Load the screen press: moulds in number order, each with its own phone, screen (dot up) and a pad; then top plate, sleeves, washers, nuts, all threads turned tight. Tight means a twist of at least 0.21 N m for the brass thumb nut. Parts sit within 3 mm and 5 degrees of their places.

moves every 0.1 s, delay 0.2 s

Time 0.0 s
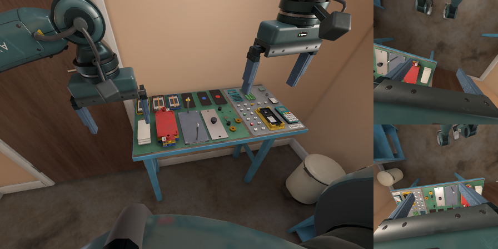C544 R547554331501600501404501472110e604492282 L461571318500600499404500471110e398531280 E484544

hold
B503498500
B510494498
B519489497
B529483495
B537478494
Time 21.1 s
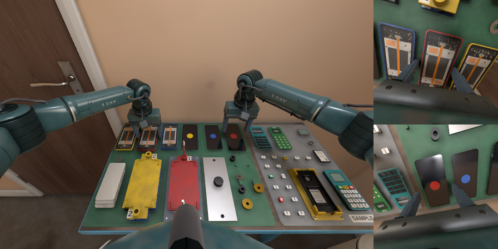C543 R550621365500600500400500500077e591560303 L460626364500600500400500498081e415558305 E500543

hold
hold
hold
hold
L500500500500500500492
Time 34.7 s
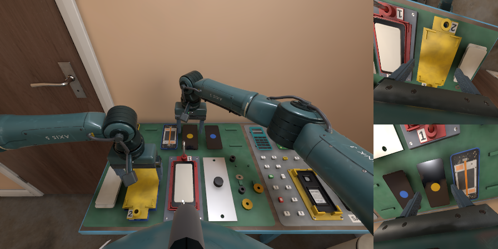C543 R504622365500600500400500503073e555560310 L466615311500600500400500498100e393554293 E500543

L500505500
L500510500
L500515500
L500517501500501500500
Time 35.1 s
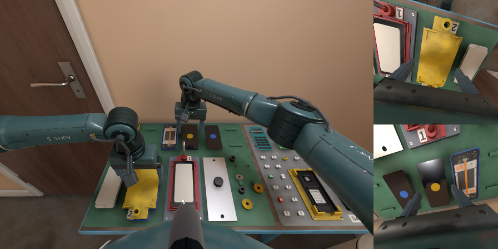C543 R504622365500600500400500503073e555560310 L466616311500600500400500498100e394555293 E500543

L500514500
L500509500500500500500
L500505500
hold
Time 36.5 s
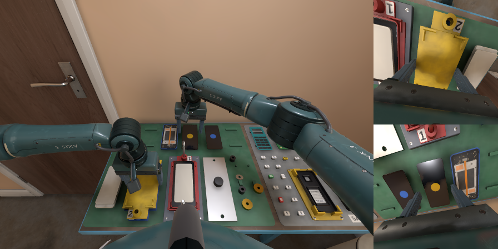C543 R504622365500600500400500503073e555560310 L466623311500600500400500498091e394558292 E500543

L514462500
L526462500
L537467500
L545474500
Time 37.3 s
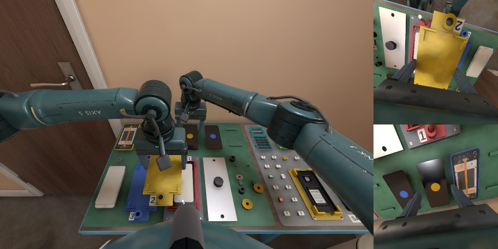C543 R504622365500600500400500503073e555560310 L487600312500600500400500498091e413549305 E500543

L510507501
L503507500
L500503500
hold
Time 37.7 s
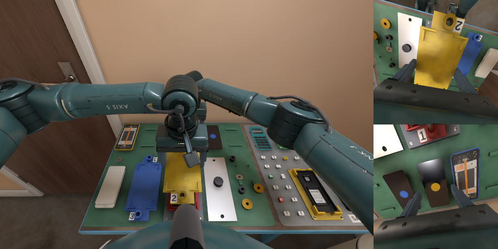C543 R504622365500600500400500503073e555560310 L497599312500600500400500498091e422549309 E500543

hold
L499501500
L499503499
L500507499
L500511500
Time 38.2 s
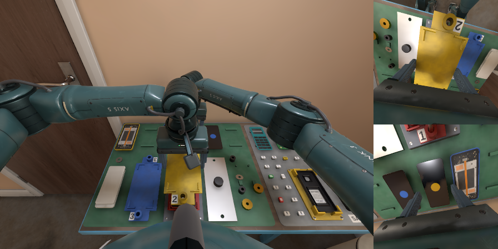C543 R504622365500600500400500503073e555560310 L497600312500600500400500498091e422549309 E500543

L500513500
L500512500
L500508500
L500505500
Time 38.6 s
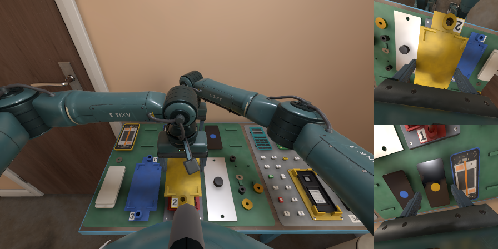C543 R504622365500600500400500503073e555560310 L497604312500600500400500498091e422552308 E500543

hold
hold
L500500501
L500498501
hold
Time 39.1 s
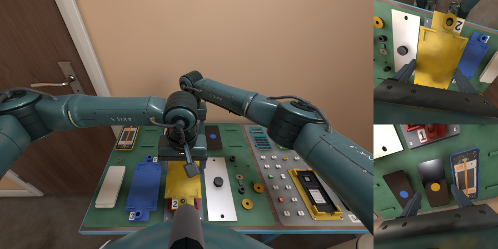C543 R504622365500600500400500503073e555560310 L497606312500600500400500498091e422553308 E500543

L500499500
L500502500
L500503500
hold
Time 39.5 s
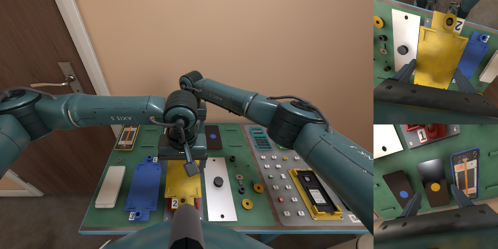C543 R504622365500600500400500503073e555560310 L497606312500600500400500498091e422553308 E500543

hold
hold
L500508500
L500517500
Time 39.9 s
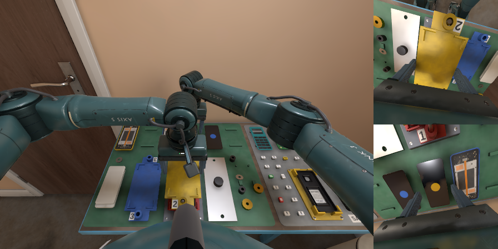C543 R504622365500600500400500503073e555560310 L497607312500600500400500498091e422553308 E500543

L500527500
L500532500
L500526499
L500516499
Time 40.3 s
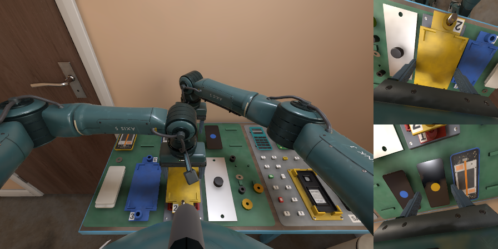C543 R504622365500600500400500503073e555560310 L497616312500600500400500498091e422556308 E500543

L500507500
L500502500500500500510
L500500500500500500509
hold
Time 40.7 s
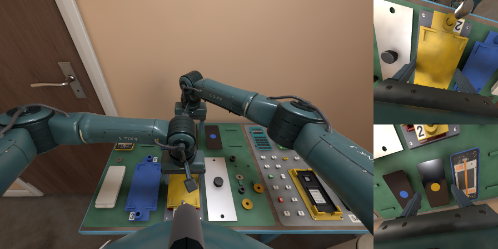C543 R504622365500600500400500503073e555560310 L497622312500600500400500498091e423561307 E500543

hold
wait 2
L500492500
L497483500500500500477
L488478500
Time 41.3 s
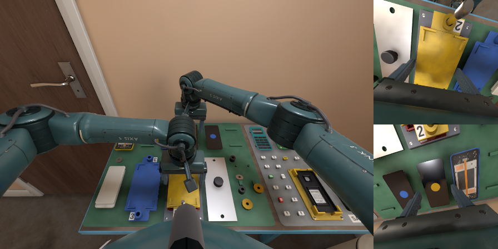C543 R504622365500600500400500503073e555560310 L497622312500600500400500498100e423560307 E500543

L478478500
L477485500
L478494501
L472500507
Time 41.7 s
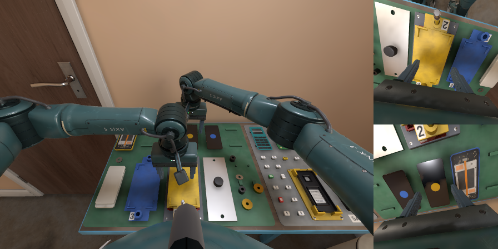C543 R504622365500600500400500503073e555560310 L490612312500600500400500498077e417556306 E500543

L464502515
L462504526
L463506536
L465507541
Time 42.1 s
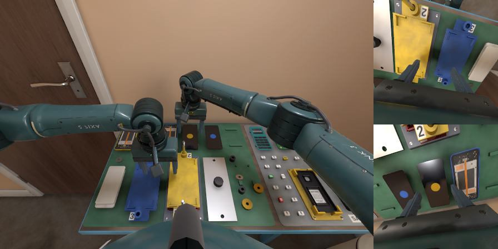C543 R504622365500600500400500503073e555560310 L477612316500600500400500498077e406554301 E500543

L466506542
L466506543
L466507543
L466507542
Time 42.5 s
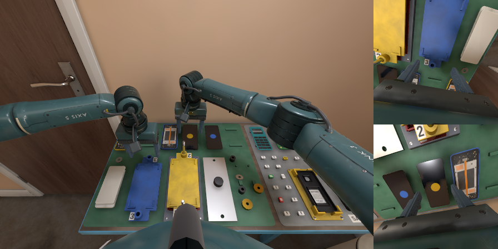C543 R504622365500600500400500503073e555560310 L462615334500600500400500498077e398554296 E500543

L467506542
L468506541501500501500
L470506538
L477504530
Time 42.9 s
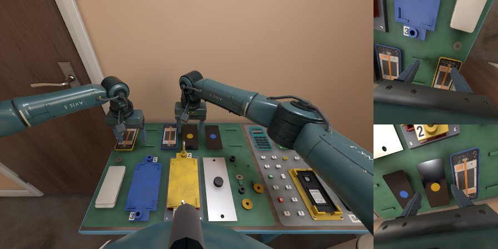C543 R504622365500600500400500503073e555560310 L447618352501600499400501498077e398554296 E500543

L486503519
L493501509
hold
hold
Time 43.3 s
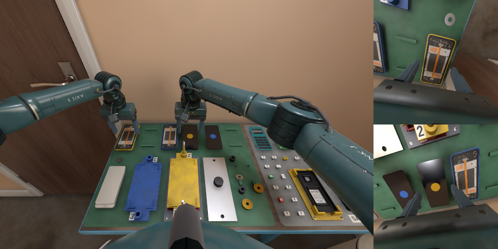C543 R504622365500600500400500503073e555560310 L438620363500600500400500498077e401554298 E500543

hold
L501504500
L501509500
L501513500
L500514500
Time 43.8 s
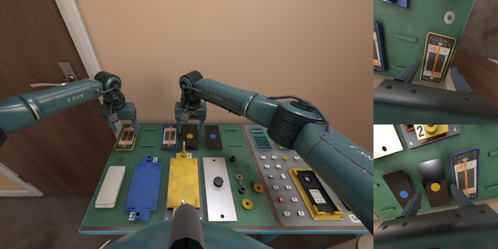C543 R504622365500600500400500503073e555560310 L438620363500600500400500498077e402555299 E500543

L500512500
L500509500
hold
hold
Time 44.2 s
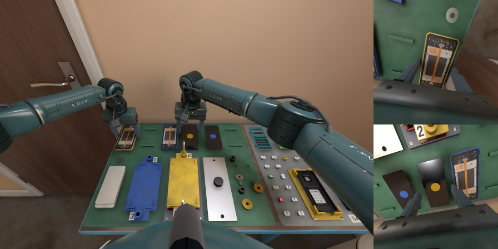C543 R504622365500600500400500503073e555560310 L438626363500600500400500498077e403557299 E500543

L500500500500500500485
hold
hold
hold
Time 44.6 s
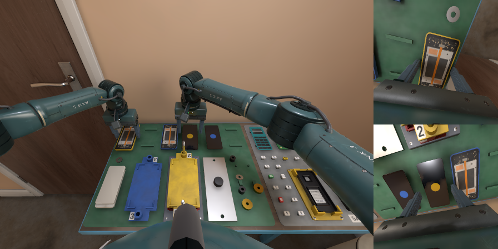C543 R504622365500600500400500503073e555560310 L438627363500600500400500498075e403558299 E500543

hold
L500500500500500500492
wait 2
L502493498
L505486494
L515485482e490490495
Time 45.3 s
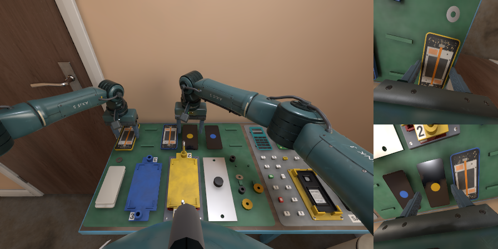C543 R504622365500600500400500503073e555560310 L438627363500600500400500498069e403558299 E500543

L524489469
L530491461
L533491458
L534491457
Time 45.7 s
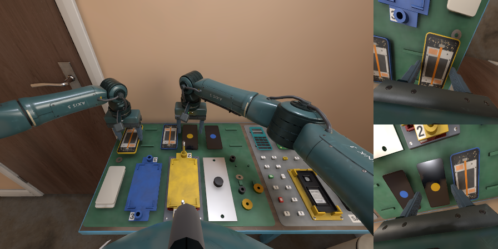C543 R504622365500600500400500503073e555560310 L446621354500600501400500498069e399555297 E500543

L535491456
L534491456
L534491456
L534492457499500499500
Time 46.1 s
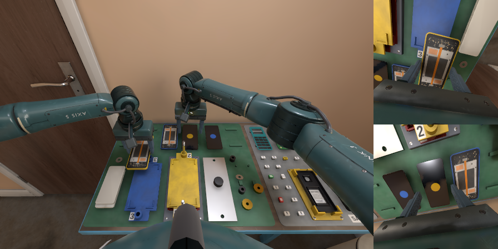C543 R504622365500600500400500503073e555560310 L461617335499600501400499498069e397554296 E500543

L536492458
L541493465e526500516
L545494473e537499520
L546497485
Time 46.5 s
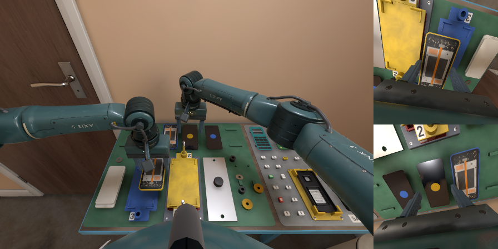C543 R504622365500600500400500503073e555560310 L476614317500600500400500498069e402554299 E500543

L543501495
L529507500
L514512500
L504509500
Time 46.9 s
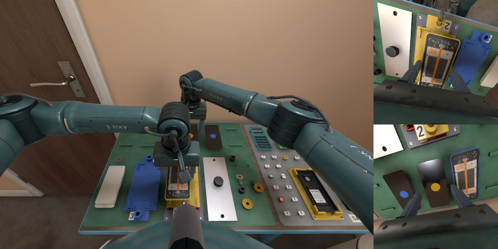C543 R504622365500600500400500503073e555560310 L495613312500600500400500498069e419555307 E500543

hold
hold
hold
R500504500 L500501500
R501509500 L500504500
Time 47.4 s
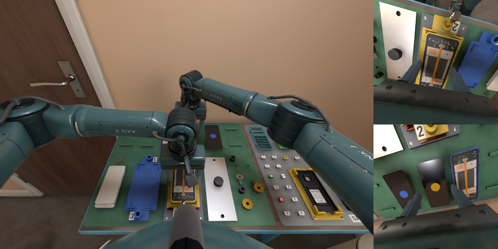C543 R504622365500600500400500503073e555560310 L497616312500600500400500498069e422557308 E500543

R501513500 L500506500
R500514500 L500507500
R499512500 L500505500
R500508500 L500502500
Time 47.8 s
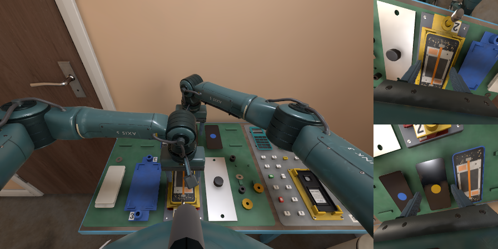C543 R504626365500600500400500503073e555561310 L497618312500600500400500498069e422557307 E500543

hold
R500501500
R500500500500500500486 L500501500500500500510
L500501500500500500508
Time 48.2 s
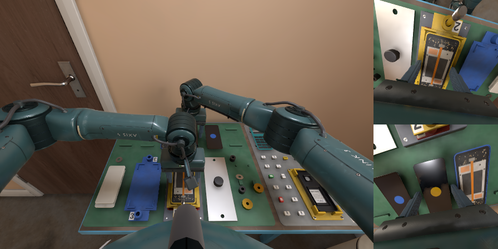C543 R504629365500600500400500503073e554563310 L497619312500600500400500498069e422558307 E500543

R500500500
hold
hold
R500500500500500500494
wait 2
R500492500 L499491500
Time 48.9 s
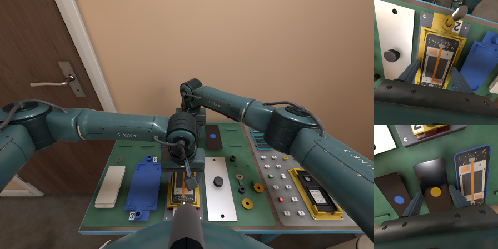C543 R504629365500600500400500503064e554563310 L497620312500600500400500498077e423558307 E500543

R501482498 L496482500500500500488
R506470490 L484478500
R511464479 L469481499
R517470467 L456490500
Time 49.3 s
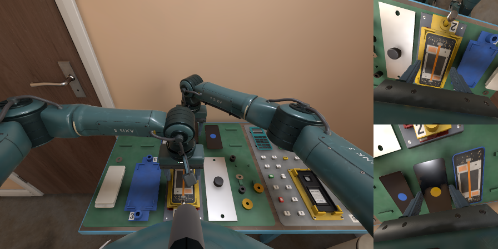C543 R505623364500600500400500503064e555561310 L495615312500600500400500498068e422556307 E500543

R522482457499499499500e547502492 L447500500
R526492452 L443505500
R526496450 L444506500
R526497450 L444506499
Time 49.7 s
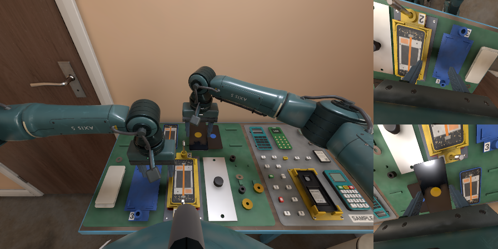C543 R512612349500600501400500502064e573558309 L475611312500600500400500498065e404553301 E500543

R525497450 L445506499
R521497450499499500500 L447506500
R514497451 L452506500
R494498460 L469510500
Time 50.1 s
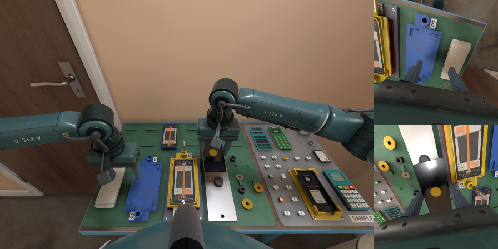C543 R523611328500600501400500502064e591560302 L451614311500600500400500498065e384552284 E500543

R474499471 L485514500
R457500485499499499500 L495510501
R450501494
R452506499
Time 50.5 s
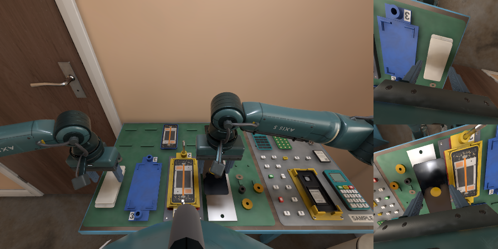C543 R517609313500600500400500501064e593562301 L439618311500600500400500498065e376551273 E500543

R461512500
R477516500
R491517500
R498511501
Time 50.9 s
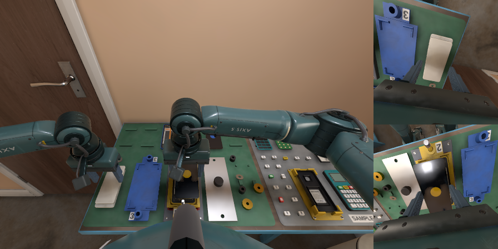C543 R499613312500600499400500500064e574564308 L439619311500600500400500498065e376552273 E500543

R500504500
hold
hold
hold
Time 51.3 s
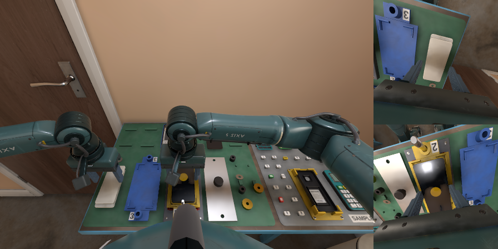C543 R498617312500600500400500500064e572566307 L439619311500600500400500498065e376552273 E500543

R500500501 L500501500
R500503501 L500508500
R500506500 L500514500
R500505500 L500515500
R500502500 L500512500
R500501500 L500506500
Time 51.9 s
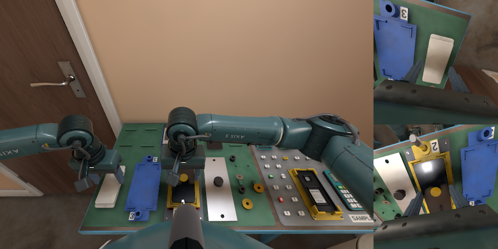C543 R498618312500600499400500500064e572567307 L439622311500600500400500498065e377553273 E500543

L500502500
hold
hold
R500500500500500500510 L500500500500500500487
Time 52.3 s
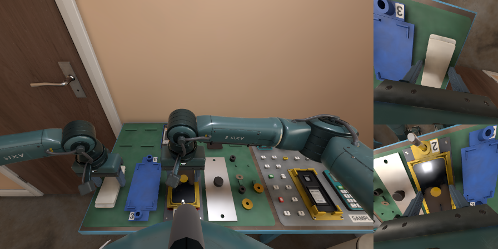C543 R498619312500600500400500500064e572567307 L439625311500600500400500498065e377554273 E500543

R500500500500500500509
hold
hold
hold
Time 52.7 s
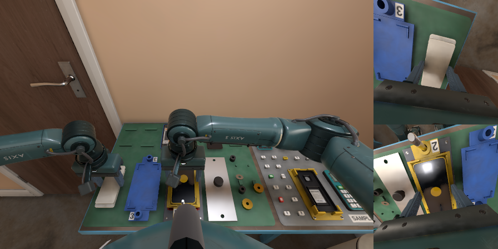C543 R498619312500600500400500500073e572567307 L439625311500600500400500498055e377554273 E500543

hold
R501493501
R504486502500500500496 L501498500
R515485505 L503493500
R527488509 L508487500
R536494517 L522487501e511495518
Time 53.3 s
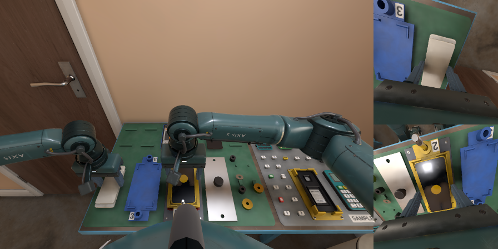C543 R498616313500600500400500500072e573565307 L440625311500600500400500498055e377554273 E500543

R539500524 L537489501e521499530
R533505533 L548491500
R524507541500500500500 L552491500
R517508546 L553491501
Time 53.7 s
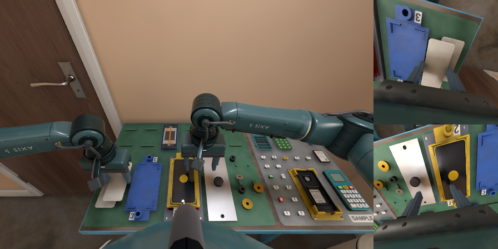C543 R513613320500600500400500500069e586562304 L449620311500600500400500498055e382553281 E500543

R514509548 L553491500
R512510549 L554491500
R511510549501500501500 L553491500
R511509547 L549492500
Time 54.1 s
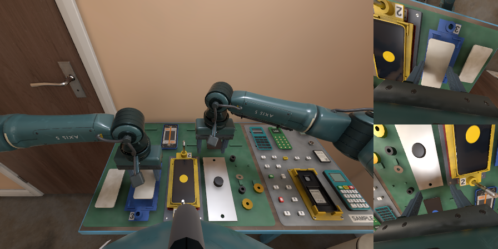C543 R522617339500600499400500500069e588561304 L472616311500600500400500498055e399555297 E500543

R511508544 L543494500
R507506534 L529500500
R504504521 L515506500
R501501510 L505506500
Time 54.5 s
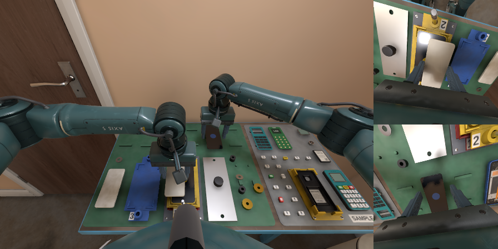C543 R527621359500600499400500500069e580561307 L493613312499600500400499498055e419556307 E500543

R500500503
hold
hold
hold
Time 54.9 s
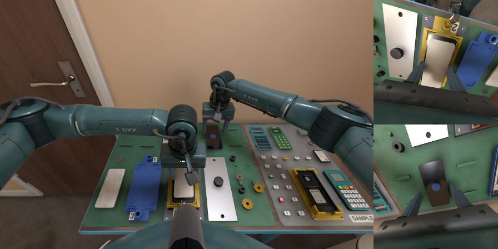C543 R529622365500600500400500500069e577560308 L497614312500600500400500498055e423557308 E500543

hold
L500501500
L500502499
L500504499
L500506500
L500505500
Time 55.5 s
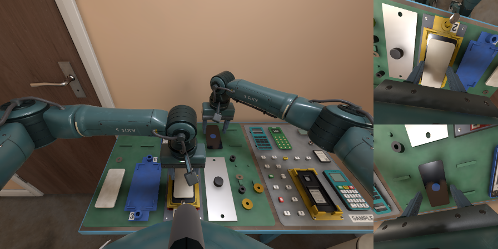C543 R529622364500600500400500500069e577560308 L497615312500600500400500498055e422557308 E500543

L500503500
hold
L500500500500500500510
L500500500
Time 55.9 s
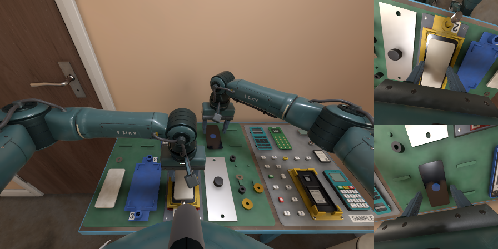C543 R529622364500600500400500500069e577560308 L497617312500600500400500498055e423558307 E500543

hold
hold
hold
hold
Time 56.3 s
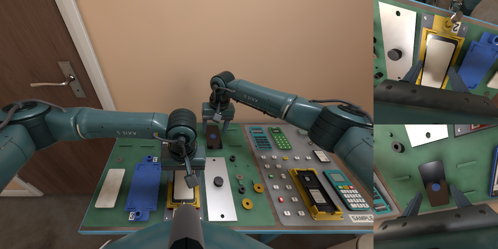C543 R529622364500600500400500500069e577560308 L497617312500600500400500498065e423558307 E500543

L498493500
L495486500
L482487500
L469493500
L457501500
